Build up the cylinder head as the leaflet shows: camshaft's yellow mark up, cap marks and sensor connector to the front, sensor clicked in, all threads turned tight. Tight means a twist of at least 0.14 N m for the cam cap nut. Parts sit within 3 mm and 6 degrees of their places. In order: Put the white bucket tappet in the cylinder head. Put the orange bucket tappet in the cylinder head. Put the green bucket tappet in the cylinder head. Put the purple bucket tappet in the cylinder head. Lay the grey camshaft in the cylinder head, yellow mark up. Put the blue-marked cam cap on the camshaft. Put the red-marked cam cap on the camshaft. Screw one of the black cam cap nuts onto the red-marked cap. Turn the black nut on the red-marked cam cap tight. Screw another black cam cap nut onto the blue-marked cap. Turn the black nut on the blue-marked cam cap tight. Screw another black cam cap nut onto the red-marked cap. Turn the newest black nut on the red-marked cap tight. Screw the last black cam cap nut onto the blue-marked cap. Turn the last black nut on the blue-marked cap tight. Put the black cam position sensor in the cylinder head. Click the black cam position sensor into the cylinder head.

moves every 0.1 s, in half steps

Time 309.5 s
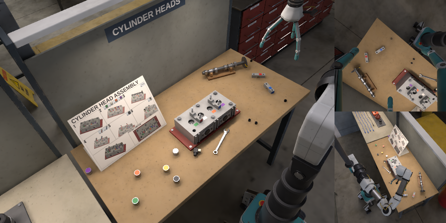C549 R610695506500600500434500425175t500404700i583548700m417548700e688661496

R498496497
B500502501
B502508504
B503517507
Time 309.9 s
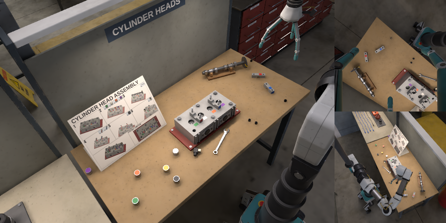C549 R608695506500600500435499424175t500404700i583548700m417548700e686661496

B505526510
B506535514
B508542517
B509548520
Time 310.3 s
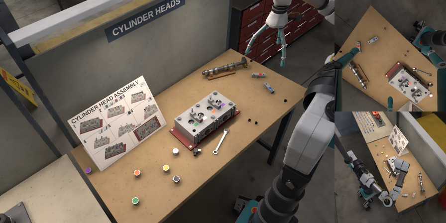C549 R588695495499600500438499421175t500404700i583548700m417548700e668663491

R495494491 B510553522
R497494495499500498500 B510558524
B510562526
B511565528
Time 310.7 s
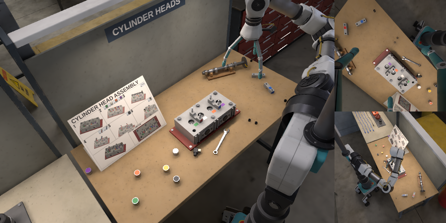C549 R558694476499600500444499417175t500404700i583548700m417548700e639663479

B512567529
B512568529
B512569529
B512568528
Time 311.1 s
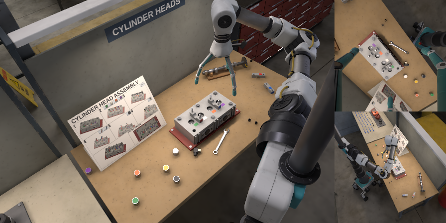C549 R526694452500600500452500412175t500404700i583548700m417548700e608663462

R498498497 B511565527
R499498498 B510561526
B510557524
B509552522
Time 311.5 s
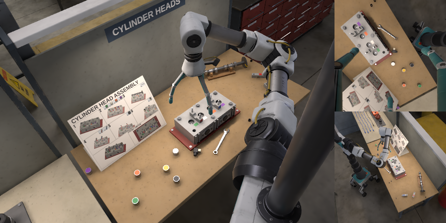C549 R500694428500600500459500409175t500404700i583548700m417548700e581661444

R501498502 B508546520
B507539517
B506532513
B505524510
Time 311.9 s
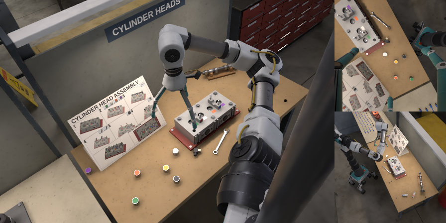C549 R485694413500600500463500407175t500404700i583548700m417548700e565660431

B503515507
B501507503
hold
hold
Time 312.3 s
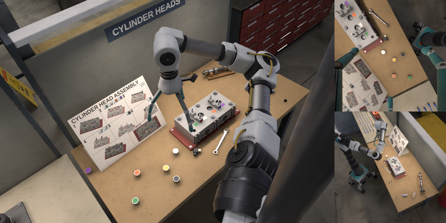C549 R482694411500600500464500407175t500404700i583548700m417548700e562659427

hold
R498496492502500499500
hold
hold
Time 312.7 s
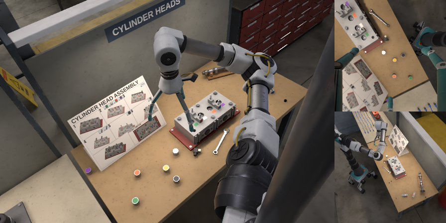C549 R483695411500600500464500407175t500404700i583548700m417548700e560661428

hold
hold
hold
R499510498500498500500t500501500i499499500m501499500
R497528502500494500500t500507500i494497500m506497500
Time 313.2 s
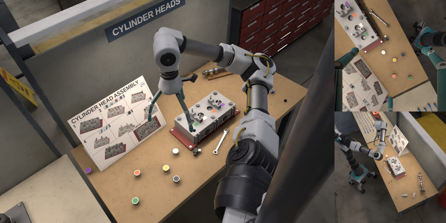C549 R482695411500600500464500407175t500404700i583548700m417548700e560661428

R495560507500486500500t500512500i490494500m510494500
R494590513500480500500t500511500i490495500m510495500
R491624517500474500500t500511500i491495500m509495500
R490646522501468502500t500511500i491495500m509495500
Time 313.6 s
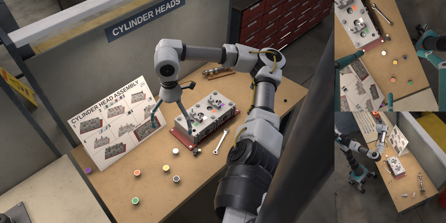C549 R481710413501600500474500403149t500419700i570541700m430541700e566655426

R487660526501466502500t500511500i491494500m509494500
R488664528501466502500t500511500i491494500m509494500
R487666526501466502500t500511500i491494500m509494500
R489662525501466502500t500511500i490495500m510495500
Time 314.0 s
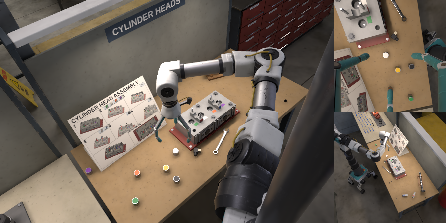C549 R479738418501600500495500400120t500435700i558533700m442533700e566656426

R490648522501468502500t500511500i490495500m510495500
R492628518501472502500t500511500i490495500m510495500
R495594512501480502500t500511500i490494500m510494500
R498562508501486502500t500512500i490494500m510494500
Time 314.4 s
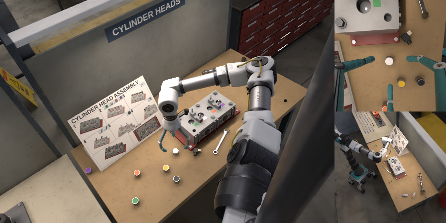C549 R477762422500600500512500401090t500450700i545526700m455526700e562665427

R499530503t500512500i490494500m510494500
Rt500512500i490494500m510494500
Rt500512500i489494500m511494500
Rt500506500i490494500m510494500
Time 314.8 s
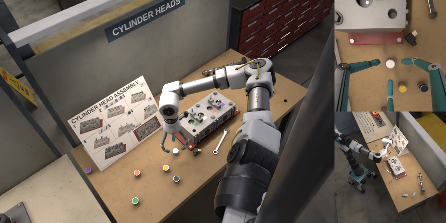C549 R477766423500600500515500401058t500466700i532518700m468518700e562666427

Rt500505500i495497500m505497500
Rt500504499i496498499m504498499
Rt500513497i487492496m513492496
R500496496t500500499i499499500m501499500
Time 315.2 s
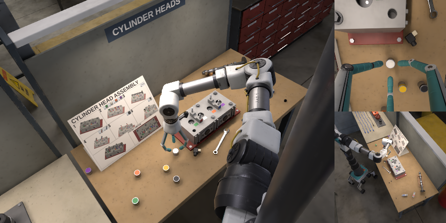C549 R477766423500600500515500401038t500475698i522513698m478513698e562666427

R502494495t500496501
hold
hold
hold
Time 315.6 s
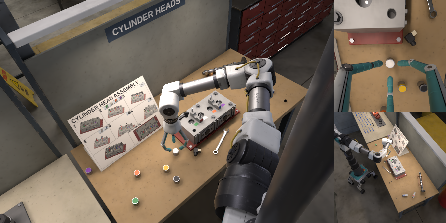C549 R477766423500600500515500401044t500471699i525514700m475514700e562666427

R502510496
R503522498
R503534498
R503540498
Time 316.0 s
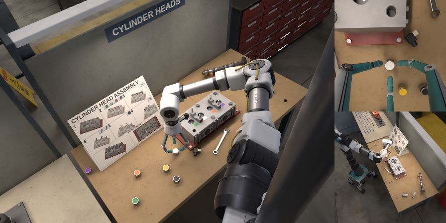C549 R477770423500600500515500401044t500471699i525514700m475514700e562667427

R502538496
R502532496
R501520497
hold
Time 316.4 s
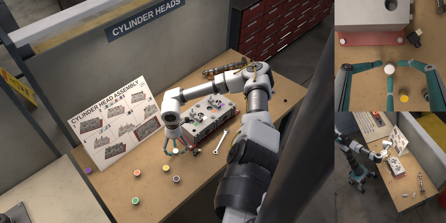C549 R478776423500600500515500401044t500471699i525514700m475514700e561670427

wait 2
Rt500503500i497499500m503499500
Rt500505500i495498500m504498500
Rt500505500i496498500m504498500
Rt500505500i496497500m504497500
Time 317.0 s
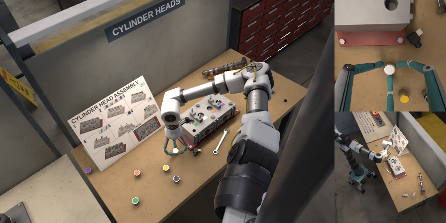C549 R478776423500600500515500401035t500476699i520512700m479512699e561671427

Rt500505500i496497500m504497500
Rt500505500i496497500m504497500
Rt500501500i496498500m501500500
Rt500499500i496498500
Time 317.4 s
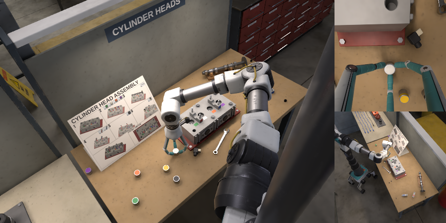C549 R478776423500600500515500401027t500480700i516509700m482511700e561671427

Rt500503499i497498499m504497499
Rt500509498i492495497m511493497
R501496497t500512496i489494495m514491495
R501484497
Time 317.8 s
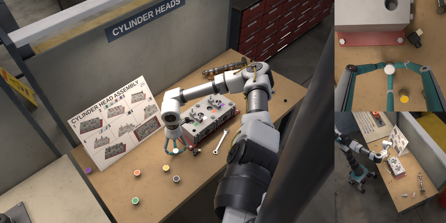C549 R478776423500600500515500401025t500481699i515508699m483510700e561671427

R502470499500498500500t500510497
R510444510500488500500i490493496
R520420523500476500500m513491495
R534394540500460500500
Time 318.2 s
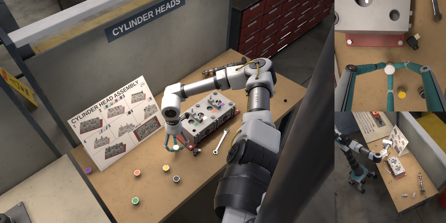C549 R479768425500600500521500402025t500481699i515509699m483510700e563665427

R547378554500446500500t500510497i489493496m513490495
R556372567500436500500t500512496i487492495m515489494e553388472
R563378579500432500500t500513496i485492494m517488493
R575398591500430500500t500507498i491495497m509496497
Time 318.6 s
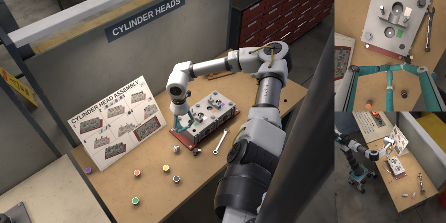C549 R488747436500600500554500416000t500492696i505502695m495501695e572645423

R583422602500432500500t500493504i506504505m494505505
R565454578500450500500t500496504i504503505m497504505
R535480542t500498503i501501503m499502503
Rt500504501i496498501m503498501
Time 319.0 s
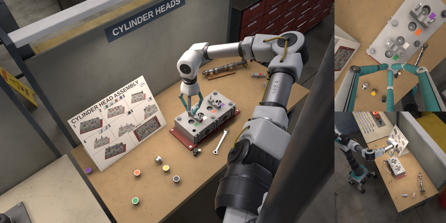C549 R499738450499600500577500436008t500488699i508504700m492505700e578635418

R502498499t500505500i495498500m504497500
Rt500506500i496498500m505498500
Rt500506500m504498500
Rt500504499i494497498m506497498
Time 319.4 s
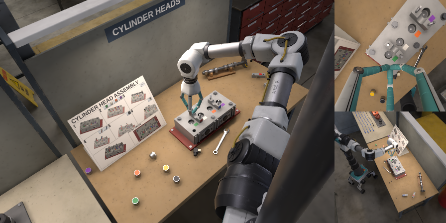C549 R500738451500600500578500437000t500494700i505503701m495503701e578635418

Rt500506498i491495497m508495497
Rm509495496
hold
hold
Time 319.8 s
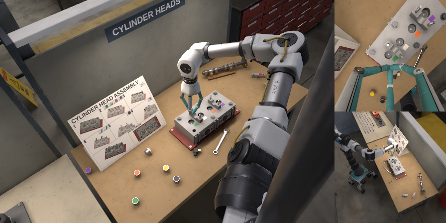C549 R499738451500600500578500437000t500494700i504503701m495503700e578635418

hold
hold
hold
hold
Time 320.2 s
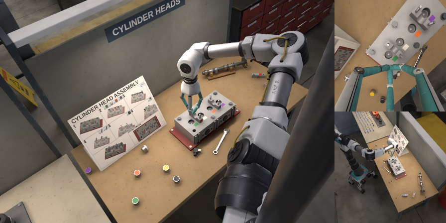C549 R499738451500600500578500437000t500494700i504503701m495503700e578635418

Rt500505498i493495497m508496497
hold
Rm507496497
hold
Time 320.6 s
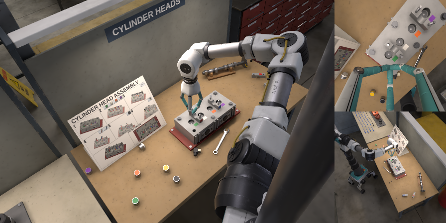C549 R499738451500600500578500437000t500494700i505502701m495502700e578635418

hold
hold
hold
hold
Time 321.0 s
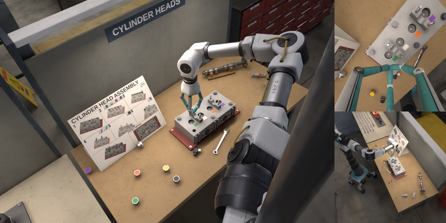C549 R499738451500600500578500437000t500494700i505502701m495502700e578635418

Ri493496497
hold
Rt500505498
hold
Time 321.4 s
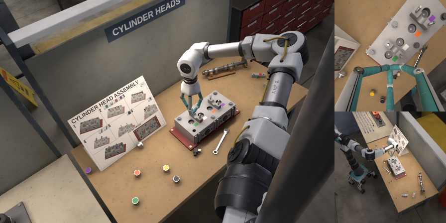C549 R499738451500600500578500437000t500494700i504502701m495502700e578635418

hold
R491502496500494500500
R477508492502484499500
R453520485505466497500
R425532478509446495500
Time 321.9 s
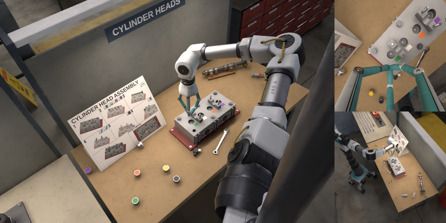C549 R496739450500600501583500444000t500494700i504502701m495502700e576639420

R395546470513426495500
R372558465516410496500i494496497
R361564462517402497500
R355566460519398501500m506496497
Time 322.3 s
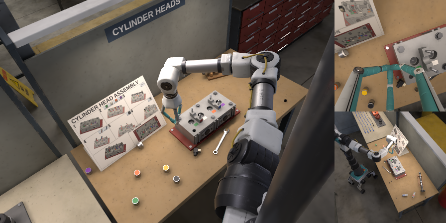C549 R476749445501600509600500491000t500494700i505502700m495502700e563663427

R355566460520396503500
R358564461520396507500
R371560463518404508500e425578494
R388552469514416508500
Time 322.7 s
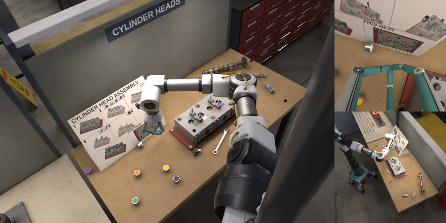C549 R450761440490598517586500550000t500494700i505502700m495502700e547684427

R417538476511436507500t500504498
R444526483507456508500i494496497
R472512491505476504500
R488504495
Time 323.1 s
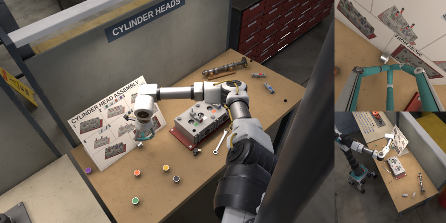C549 R438767437481597517567500575000t500494699i505502700m495502700e540690426

hold
hold
hold
Rt500495500i504503500m496502500
Rt500496499
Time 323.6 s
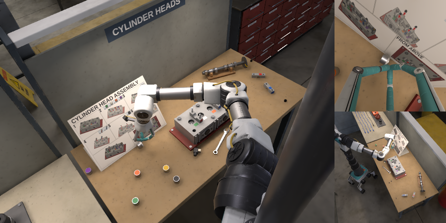C549 R437767437481597517566500575000t500492699i505503700m494502700e540690426

Rt500496499i503502500m497502500
Rt500495500
Rt500494501
Rt500493501m501500500
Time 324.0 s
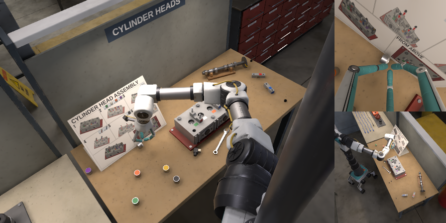C549 R437767437481597517566500575010t500485699i508505700m491504700e540690426

Rt500494501i499500500
Rt500494501
Rt500494500
Rt500495500
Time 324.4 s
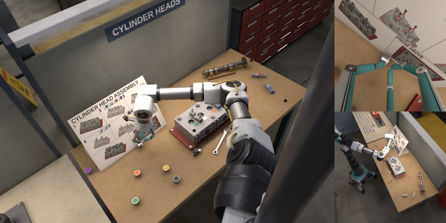C549 R437767437481597517566500575014t500477700i507505700m492504700e540690426

Rt500495500
Rt500494500
Rt500494500
R501498497t500494500
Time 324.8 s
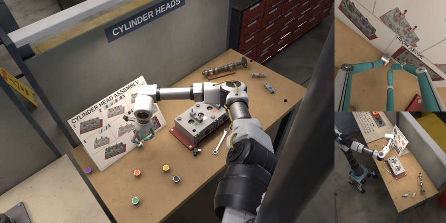C549 R437767437481597517566500575019t500469700i507505700m492504700e540690426

R499506498t500494500
R497518502t500494500
R495528503499498503500t500494500
R494534506t500494500
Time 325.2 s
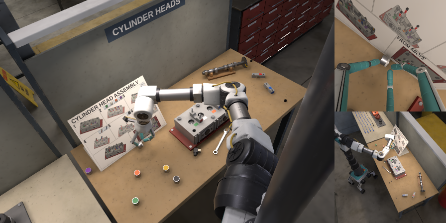C549 R436770437480597517566500576024t500461700i507505700m492504700e539691426

R494536506t500494500
R495534503
R493526499
R494518497
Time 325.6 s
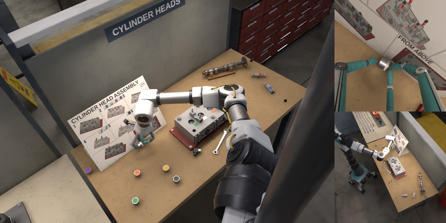C549 R435776438480597517565501576028t500456700i507505700m492504700e538694425

R496508498
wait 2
R501498497
hold
Rt500508500
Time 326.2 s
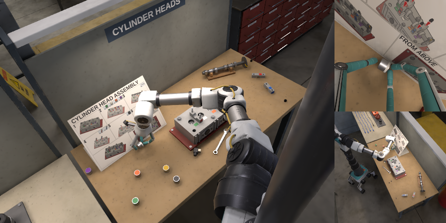C549 R434778438480596517565501576028t500456700i507505700m492504700e538694425

Rt500507500
Rt500507500
Rt500507500
hold
